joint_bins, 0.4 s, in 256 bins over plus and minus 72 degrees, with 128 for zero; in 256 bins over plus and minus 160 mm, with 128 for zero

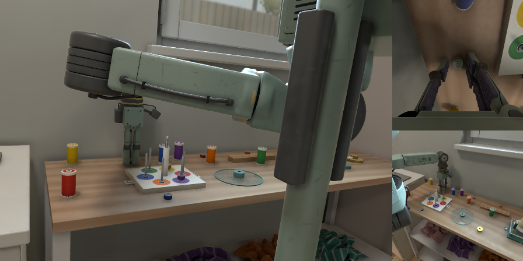R joints -65 97 91 96 83 88 64, 735 155 25, 0 0 -100, -100 8 0, 34. Torso joints 618. Base. Camera -125 406 280, 87 -47 -18, -46 -88 9

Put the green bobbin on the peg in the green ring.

128 128 129 128 128 128 128 30 128 128 128 128
